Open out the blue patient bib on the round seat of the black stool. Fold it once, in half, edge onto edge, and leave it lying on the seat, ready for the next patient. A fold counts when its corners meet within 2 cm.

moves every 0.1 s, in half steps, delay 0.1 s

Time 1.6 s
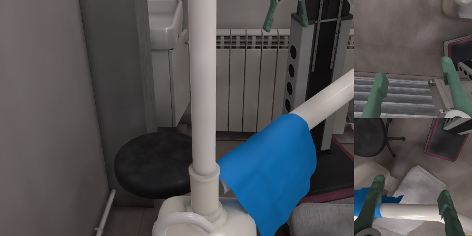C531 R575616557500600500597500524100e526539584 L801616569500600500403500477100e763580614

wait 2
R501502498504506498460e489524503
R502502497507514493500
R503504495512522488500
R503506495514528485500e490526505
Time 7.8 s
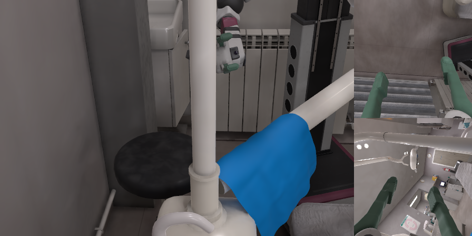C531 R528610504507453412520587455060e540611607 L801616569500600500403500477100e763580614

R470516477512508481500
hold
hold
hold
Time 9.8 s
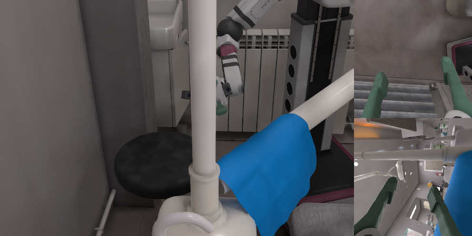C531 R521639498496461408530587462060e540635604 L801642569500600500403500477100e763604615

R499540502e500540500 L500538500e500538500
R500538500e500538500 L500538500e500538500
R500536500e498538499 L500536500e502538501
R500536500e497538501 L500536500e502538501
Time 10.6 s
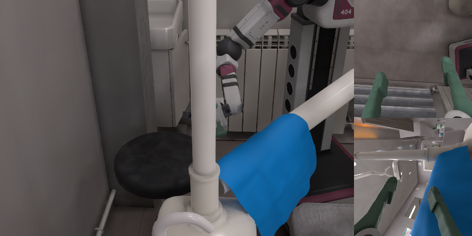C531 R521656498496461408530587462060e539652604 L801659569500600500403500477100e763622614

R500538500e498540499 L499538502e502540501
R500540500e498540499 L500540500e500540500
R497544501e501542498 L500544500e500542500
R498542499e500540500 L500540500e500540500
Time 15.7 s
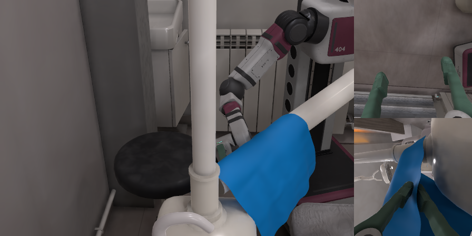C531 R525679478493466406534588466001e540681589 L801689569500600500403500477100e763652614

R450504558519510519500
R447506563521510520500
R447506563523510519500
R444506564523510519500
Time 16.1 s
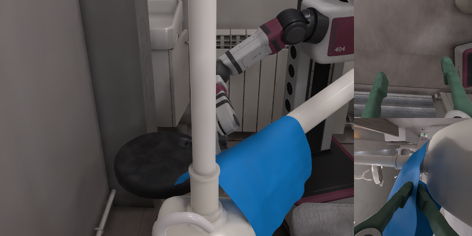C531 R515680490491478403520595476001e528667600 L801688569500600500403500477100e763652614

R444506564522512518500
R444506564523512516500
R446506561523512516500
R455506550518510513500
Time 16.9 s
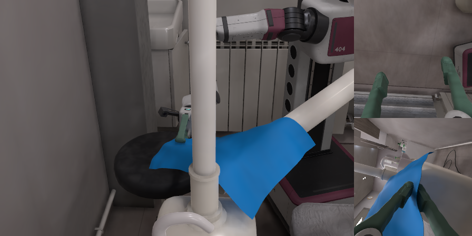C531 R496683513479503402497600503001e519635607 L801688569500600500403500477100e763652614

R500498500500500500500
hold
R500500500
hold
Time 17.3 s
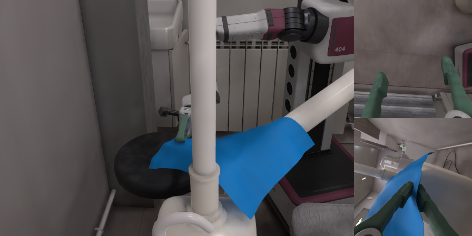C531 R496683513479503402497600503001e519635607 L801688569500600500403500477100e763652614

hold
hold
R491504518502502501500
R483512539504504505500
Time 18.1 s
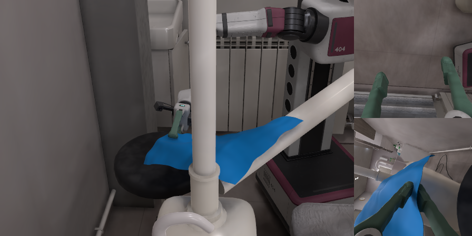C531 R489688527475508403493599510001e519633612 L801688569500600500403500477100e763652614

R464532581507504504500
R462532580503504502500
R461536579505504503500
R463536578507504504500
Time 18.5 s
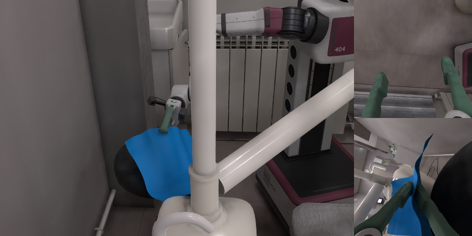C531 R481695546472512405490598515001e520637624 L801688569500600500403500477100e763652614

R463536578510502506500
R463536578515502507500
R463536578520502510500
R462536577525500513500
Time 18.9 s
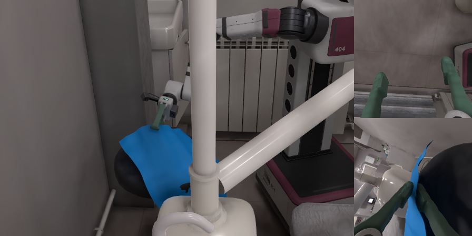C531 R473703563470519407486596524001e525645634 L801688569500600500403500477100e763652614

R464536574529500513500
R466538571533502516500
R466536566533502516500 L500500500
R468534560532502517500
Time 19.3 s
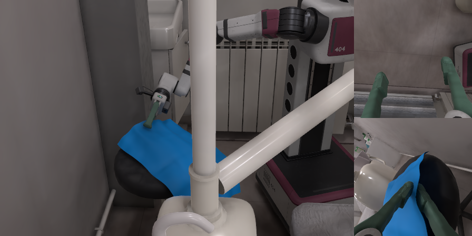C531 R465712580466536413476586545001e528649640 L801688569500600500403500477100e763652614

R468534556532502517500
R470532552532500517500
R476526542527500514500
R483518527518502509500
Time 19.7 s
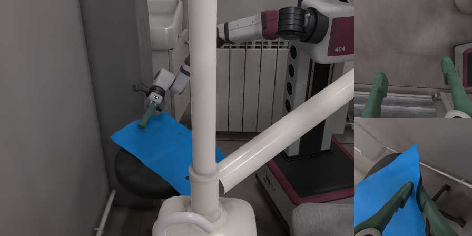C531 R458719592460551424466569564001e529653641 L801688569500600500403500477100e763652614

R490508513510502504500
hold
hold
hold
R500500500
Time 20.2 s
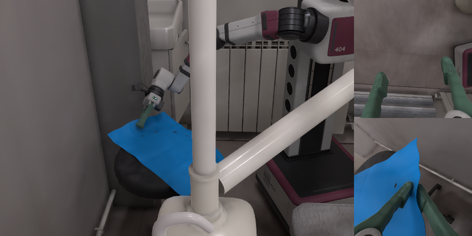C531 R456720594458555427465564568001e530654641 L801688569500600500403500477100e763652614

hold
R498498499499504502500
R498498499499510502500
R497498501500516500500
R496500502500520500500
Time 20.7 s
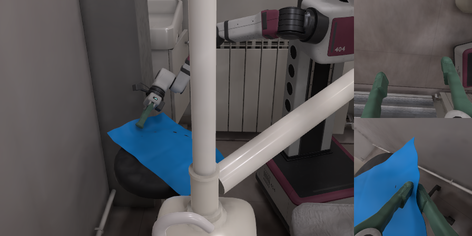C531 R456720594454554429468564569001e529651641 L801688569500600500403500477100e763652614

R498502503503524499500
R499504502503524499500
R499502502503518499500
R498500503501512498500
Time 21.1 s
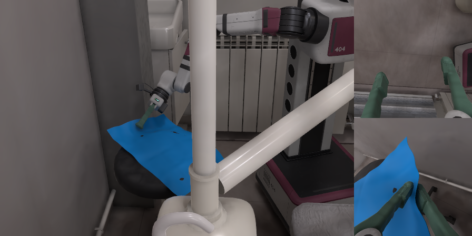C531 R456720594443554438480564574001e525642638 L801688569500600500403500477100e763652614

R499500502500508500500
hold
hold
hold
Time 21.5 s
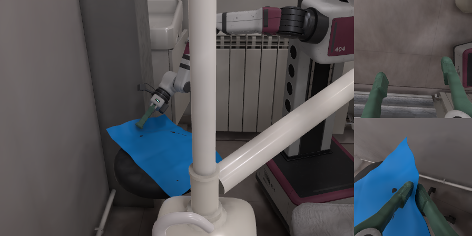C531 R456720595440554441483564575001e524640636 L801688569500600500403500477100e763652614

hold
hold
hold
hold
R499500502495504504500
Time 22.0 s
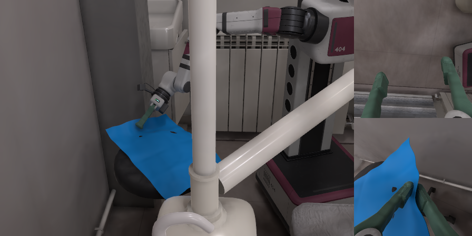C531 R456720595440554441483564575001e524640636 L801688569500600500403500477100e763652614

R497498501489510510500
R498498499485514512500
R497498501484518514500
R499498502484516514500
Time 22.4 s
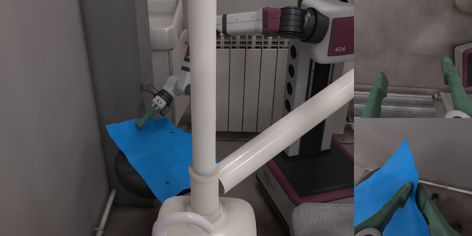C531 R456720595432544442484569571001e525642637 L801688569500600500403500477100e763652614

R499498502488514512500
hold
R498500499497502501500
R500500500
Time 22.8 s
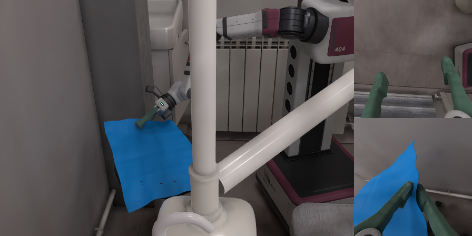C531 R455720595425535445485573567001e526646637 L801688569500600500403500477100e763652614

hold
hold
hold
hold
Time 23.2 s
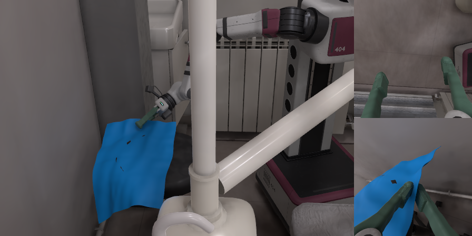C531 R455720595425535444485573566001e526646637 L801688569500600500403500477100e763652614

hold
hold
hold
hold
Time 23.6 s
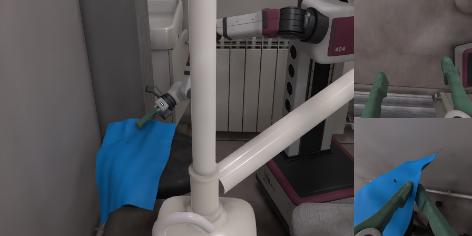C531 R455720595425535444485573566001e526646637 L801688569500600500403500477100e763652614

hold
R500500500503496499500
R500500500505492496500
R501500498506488494500
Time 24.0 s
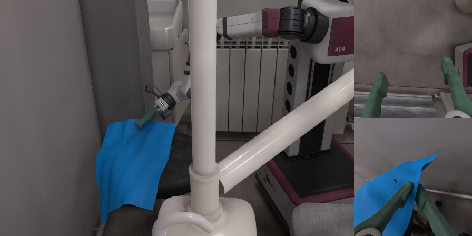C531 R455720595426537443484573567001e526646637 L801688569500600500403500477100e763652614

R501502498506486494500
R503502499509486494500
R503502499509484494500
R501500498509482494500
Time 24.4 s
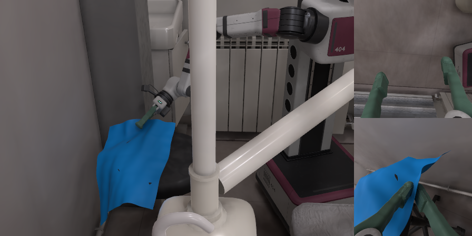C531 R456720595434543438481569569001e526645638 L801688569500600500403500477100e763652614

R503500499509484494500
R503500499507486493500
R503502499507486493500
R502502501508488495500
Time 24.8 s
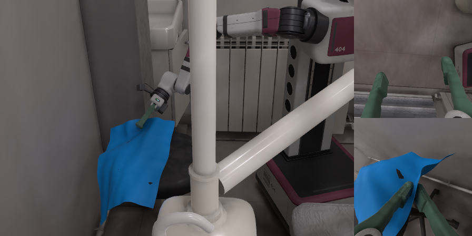C531 R456720594445551434476566571001e526645639 L801688569500600500403500477100e763652614

R500500500505490496500
R501500498
hold
hold
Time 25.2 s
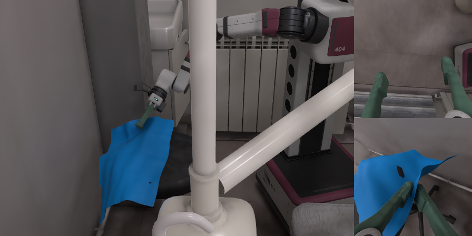C531 R456720594450554432474565571001e527646640 L801688569500600500403500477100e763652614

R500500500502500501500
hold
hold
hold
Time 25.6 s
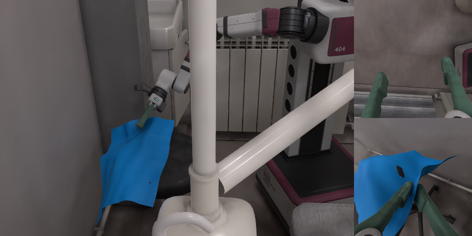C531 R456720594450554433473564572001e527646640 L801688569500600500403500477100e763652614

hold
hold
hold
hold
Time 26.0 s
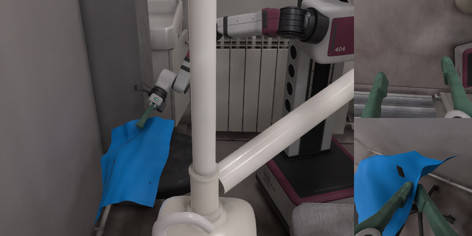C531 R456720594450554433473564572001e527646640 L801688569500600500403500477100e763652614

hold
R501492491492498497500
R504484479483496497500
R509476466476494492500
R517468454471492489500
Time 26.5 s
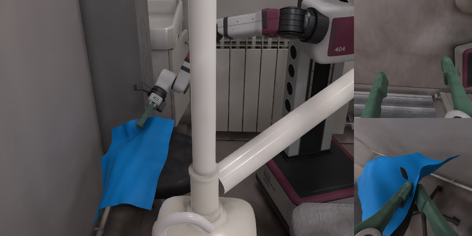C531 R457719592451551429473569567001e528647640 L801688569500600500403500477100e763652614

R519460451468492487500
R522456450467492484500
R521456452467492484500
R521458452467494484500
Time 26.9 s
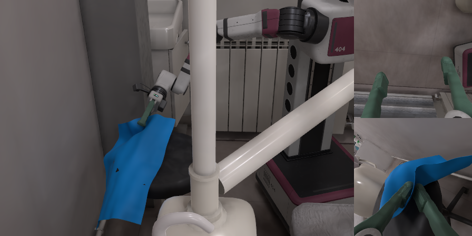C531 R460710581460537416478585548001e527648639 L801688569500600500403500477100e763652614

R522458450467498484500
R524456446467498484500
R525454445466498486500
R526454443466500486500
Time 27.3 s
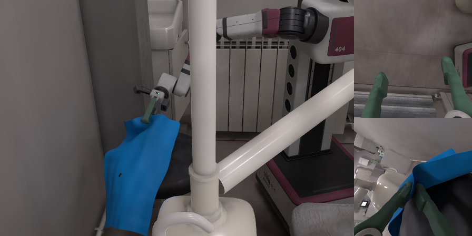C531 R465701570466520408488596525001e526646637 L801688569500600500403500477100e763652614

R527454441467500484500
R530452441469500486500
R532454437474500489500
R533456436480500490500
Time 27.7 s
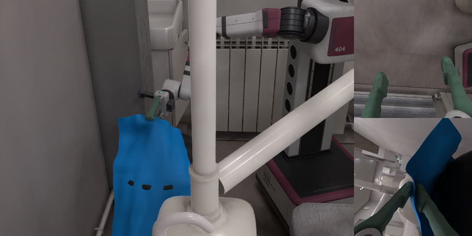C531 R471690557467500406499600500001e523642631 L801688569500600500403500477100e763652614

R534460434484500492500
R535466432489500495500
R534470429
R536472430503500499500
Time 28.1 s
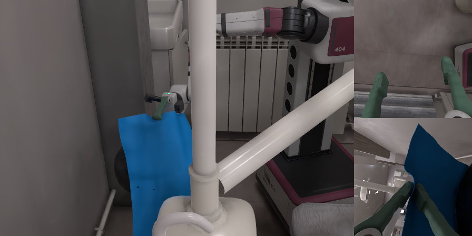C531 R479682542467490406505599488001e520636622 L801688569500600500403500477100e763652614

R535478432506500501500
R533482436510500504500
R524488449511500505500
R517494466510500504500
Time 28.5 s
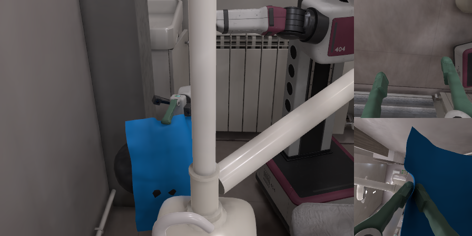C531 R486676527466494406504600492001e519626607 L801688569500600500403500477100e763652614

R509496485
R502498497
R500500500
hold
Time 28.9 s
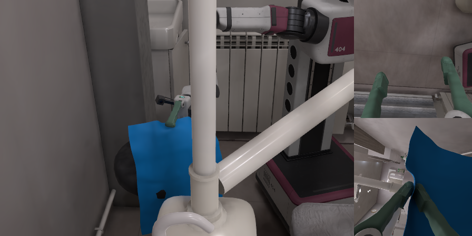C531 R489676523466497406502600496001e520622601 L801688569500600500403500477100e763652614

hold
hold
hold
hold
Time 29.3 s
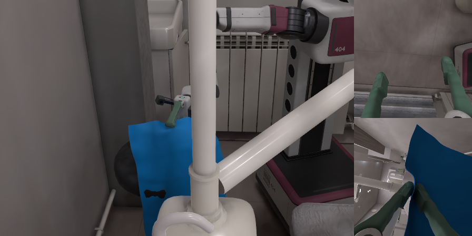C531 R489676523467497406502600496001e520623602 L801688569500600500403500477100e763652614

hold
hold
hold
hold
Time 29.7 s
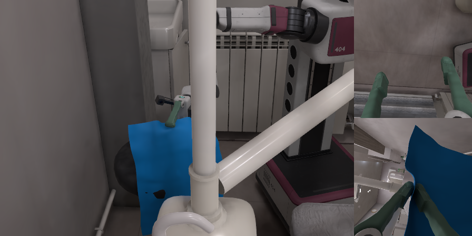C531 R489676523467497406502600496001e520623602 L801688569500600500403500477100e763652614

hold
R493510515501498503500
R486522531502498504500
R476532546505500503500
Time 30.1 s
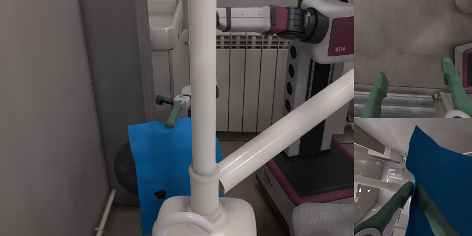C531 R488677524467497406502600497001e520624604 L801689569500600500403500477100e763652614

R470540559507500504500
R469542565507500504500
R471542567508500503500
R470542568510500504500
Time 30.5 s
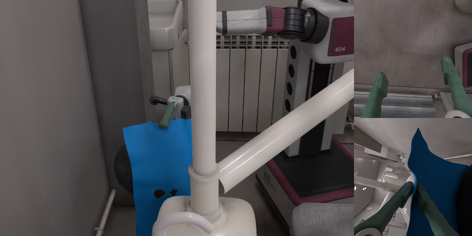C531 R482685536467500406498600501001e519632616 L801688569500600500403500477100e763652614

R470542568511500505500
R471542569511500505500
R471542569513502506500
R471542567517502506500
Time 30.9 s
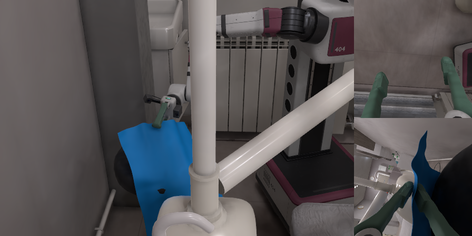C531 R476694551467507406495599509001e522641628 L801688569500600500403500477100e763652614

R471540567519500507500
R471540567520500510500
R472540565520500510500
R473540563521500511500
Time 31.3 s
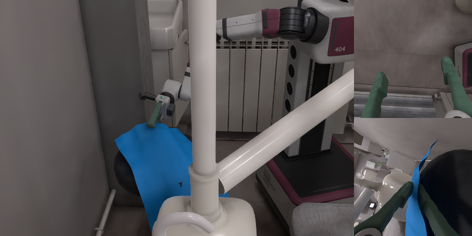C531 R469703566466518408489597523001e526648636 L801688569500600500403500477100e763652614

R472538560521500511500
R473538559521500511500
R477538556521502511500
R478536555521502511500
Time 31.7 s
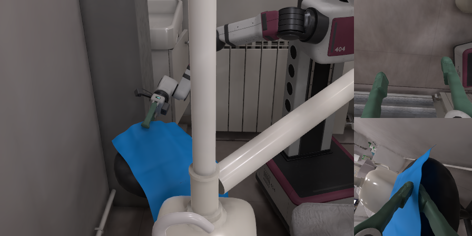C531 R463712580464530412482591538001e530656639 L801688569500600500403500477100e763652614

R478532550523502509500
R483526539519502507500
R489518526515500507500
R495510516
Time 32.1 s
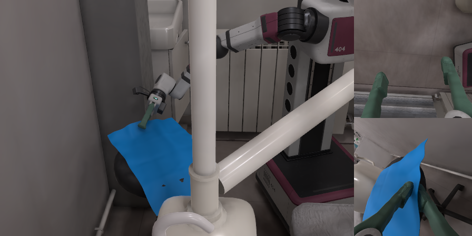C531 R459719591461541418476582552001e532663638 L801688569500600500403500477100e763652614

hold
hold
hold
hold
R498500499500500500540
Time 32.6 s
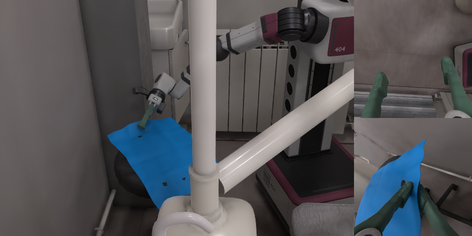C531 R458721593460543419475580555001e533664637 L801688569500600500403500477100e763652614

R498500499500500500540
R500500500500500500540
R500500500500500500540
R500500500500500500540
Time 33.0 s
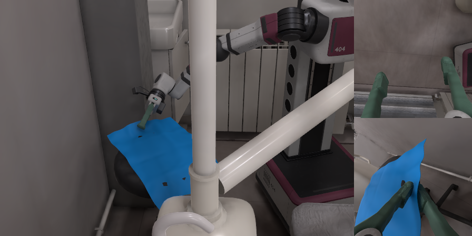C531 R458721593460543419475580554002e533665637 L801688569500600500403500477100e763652614

R500500500500500500540
R500500500500500500540
R500500500500500500540
R500500500500500500540
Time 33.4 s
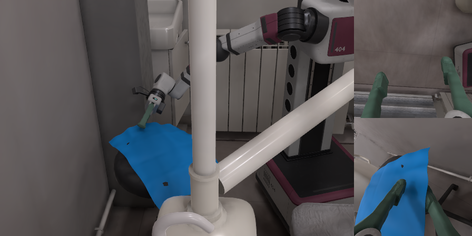C531 R458721593460543419475580554033e533665637 L801688569500600500403500477100e763652614

R500500500500500500540
R500500500500502500534
hold
hold
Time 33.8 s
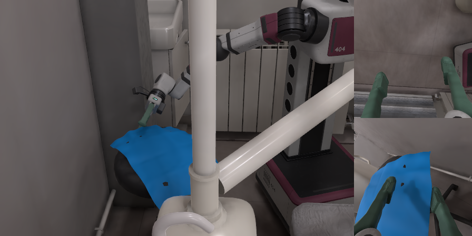C531 R458721593460543419475580555069e533664638 L801688569500600500403500477100e763652614

hold
R500500500502498501520
R503496507502498504500
R508494514504500505500
